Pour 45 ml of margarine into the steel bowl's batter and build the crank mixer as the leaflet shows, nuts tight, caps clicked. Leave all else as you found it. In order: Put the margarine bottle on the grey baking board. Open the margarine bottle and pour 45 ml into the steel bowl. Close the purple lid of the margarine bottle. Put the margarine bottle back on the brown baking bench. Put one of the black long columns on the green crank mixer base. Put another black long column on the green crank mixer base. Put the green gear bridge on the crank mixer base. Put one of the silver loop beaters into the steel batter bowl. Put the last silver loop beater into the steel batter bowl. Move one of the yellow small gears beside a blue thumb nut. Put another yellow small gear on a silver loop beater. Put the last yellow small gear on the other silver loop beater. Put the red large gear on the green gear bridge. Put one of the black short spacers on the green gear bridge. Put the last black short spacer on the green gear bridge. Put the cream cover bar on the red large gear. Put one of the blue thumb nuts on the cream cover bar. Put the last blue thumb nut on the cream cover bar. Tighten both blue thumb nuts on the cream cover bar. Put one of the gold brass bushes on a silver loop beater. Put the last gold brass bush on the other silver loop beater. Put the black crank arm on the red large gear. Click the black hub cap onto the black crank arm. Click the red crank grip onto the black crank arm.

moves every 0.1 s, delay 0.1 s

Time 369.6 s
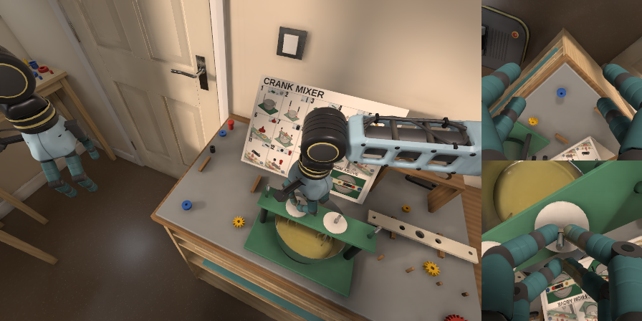C550 R538617322508599506441499581002t519491630i519509630m481507630r481496630e605553291 L419595326500600500467500594073t519545631i519455631m481455631r481544631e377548262 E500550

Ri497487494
Ri497487494
Rt500510496i497487494
Ri497487494
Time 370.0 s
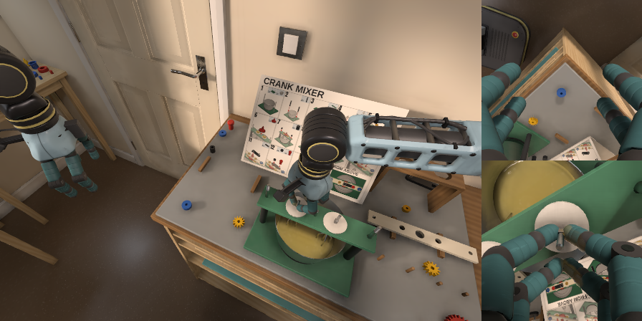C550 R538617322508599506441499581002t519491630i519509630m481507630r481496630e605553291 L419595326500600500467500594073t519545631i519455631m481455631r481544631e377548262 E500550

Ri497487494
Ri497487495
Ri497487495
Ri497487494
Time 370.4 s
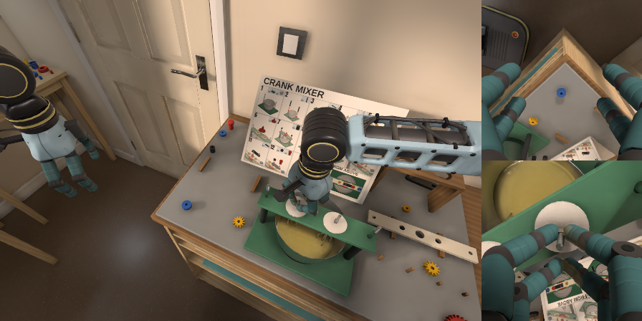C550 R538617322508599506441499581002t519491630i519509630m481507630r481496630e605552291 L419595326500600500467500594073t519545631i519455631m481455631r481544631e377548262 E500550

Ri497487494
Ri497487494
Ri497487494
Ri497487494
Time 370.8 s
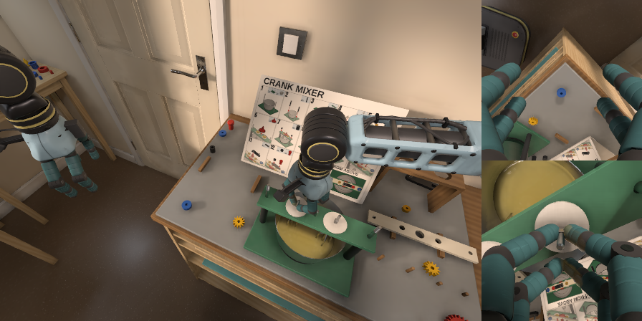C550 R538617322508599506441499581002t519491630i519509630m481507630r481496630e605552291 L419595326500600500467500594073t519545631i519455631m481455631r481544631e377548262 E500550

Ri497487494
Ri497487494
Ri497487494
Ri497487494
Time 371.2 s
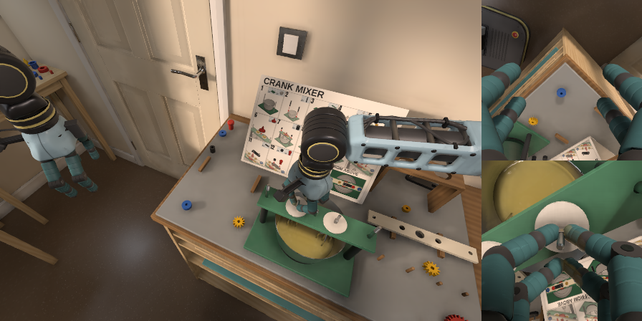C550 R538617322508599506441499581002t519491630i519509630m481507630r481496630e605552291 L419595326500600500467500594073t519545631i519455631m481455631r481544631e377548262 E500550

Ri497487494
Ri497487494
Ri497487494
Ri497487494
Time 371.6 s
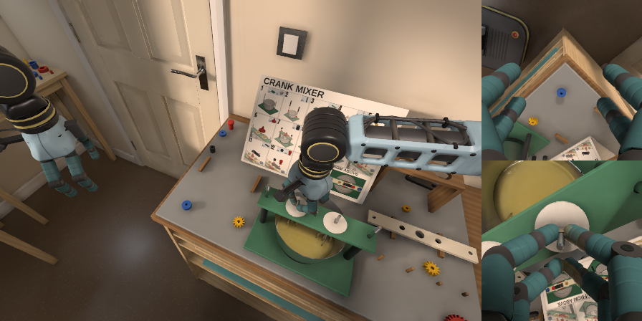C550 R538617322508599506441499581002t519491630i519509630m481507630r481496630e605552291 L419595326500600500467500594073t519545631i519455631m481455631r481544631e377548262 E500550

Ri497487494
Ri497487494
Ri497487494
Ri497487494
